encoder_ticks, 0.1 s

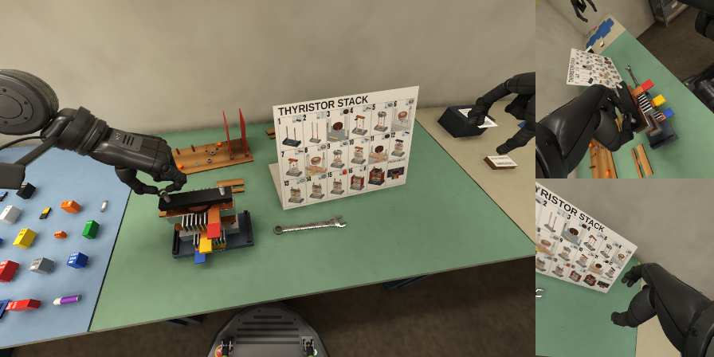R joints 109 87 -75 116 -94 84 -151, 405 -405 317, 0 0 -100, 100 0 0, 62, tips 15 8 124, 23 85 125, 6 85 126, -10 41 66, -21 39 59. L joints 103 74 -87 126 117 -65 -30, 336 200 228, -1 0 -100, -17 99 0, 5, tips 17 -32 107, 18 -60 108, 6 -44 67, -10 -41 60, -21 -40 54. Torso joints 262. Base. Head 0 48. Camera 101 -1 565, 62 0 -78, 0 -100 0
3284,3039,1193,3370,976,3001,332,62,15,8,124,23,85,125,6,85,126,-10,41,66,-21,39,59,3214,2890,1060,3482,3379,1305,1705,5,17,-32,107,18,-60,108,6,-44,67,-10,-41,60,-21,-40,54,262,0,0,2048,2048,2594

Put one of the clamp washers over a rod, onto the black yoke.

3284,3039,1193,3370,976,3001,332,63,15,8,124,23,85,125,6,85,126,-10,41,65,-21,39,58,3202,2889,1054,3479,3369,1316,1697,1,17,-34,106,18,-56,107,6,-44,67,-10,-41,60,-21,-40,55,262,0,0,2048,2049,2594
